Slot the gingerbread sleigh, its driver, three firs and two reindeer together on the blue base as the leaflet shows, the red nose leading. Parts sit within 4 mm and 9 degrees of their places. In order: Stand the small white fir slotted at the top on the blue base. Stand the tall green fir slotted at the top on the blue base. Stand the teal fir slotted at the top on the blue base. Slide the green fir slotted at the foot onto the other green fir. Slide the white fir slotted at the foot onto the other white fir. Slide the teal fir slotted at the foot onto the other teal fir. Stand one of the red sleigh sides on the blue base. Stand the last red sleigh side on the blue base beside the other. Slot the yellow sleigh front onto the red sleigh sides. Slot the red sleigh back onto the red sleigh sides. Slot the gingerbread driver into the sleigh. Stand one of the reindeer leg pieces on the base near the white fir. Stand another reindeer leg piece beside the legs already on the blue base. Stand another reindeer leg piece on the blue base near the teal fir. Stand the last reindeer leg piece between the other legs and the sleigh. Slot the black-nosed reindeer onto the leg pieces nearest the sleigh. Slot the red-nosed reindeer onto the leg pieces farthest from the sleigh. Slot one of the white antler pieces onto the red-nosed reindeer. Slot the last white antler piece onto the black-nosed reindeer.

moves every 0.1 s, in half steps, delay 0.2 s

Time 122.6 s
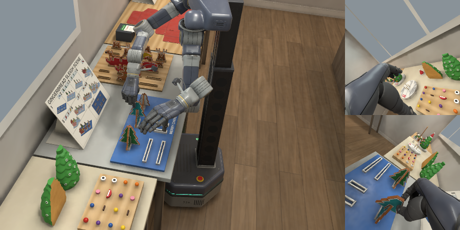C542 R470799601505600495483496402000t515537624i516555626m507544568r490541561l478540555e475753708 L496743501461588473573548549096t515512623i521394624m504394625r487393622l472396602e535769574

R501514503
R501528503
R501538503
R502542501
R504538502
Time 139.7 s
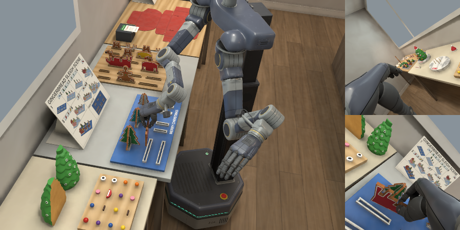C542 R489800556497600505402496517000t515535624i516553626m507544566r490542559l478540554e513748629 L562743454468588465560548564096t515512623i521394624m504394625r487393622l472396602e583769535

R502548494499514502500
R500528500
R501510503498502499500
hold
hold
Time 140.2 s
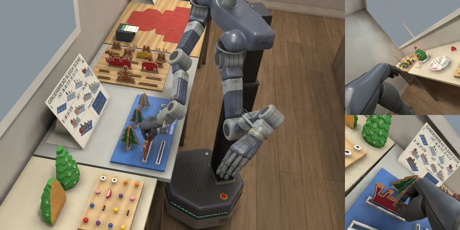C542 R489809553497600505403496526000t515535624i516553626m507544566r490542559l478540554e523744622 L562743454468588465560548564096t515512623i521394624m504394625r487393622l472396602e583769535

hold
hold
hold
R502496505
hold
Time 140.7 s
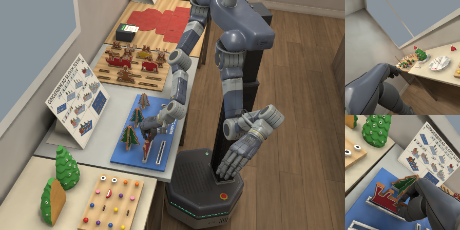C542 R489809554497600505403496526000t515535624i516553626m507544566r490542559l478540554e522745622 L562743454468588465560548564096t515512623i521394624m504394625r487393622l472396602e583769535

hold
hold
R501500503
R501502503499498502500
R503504503
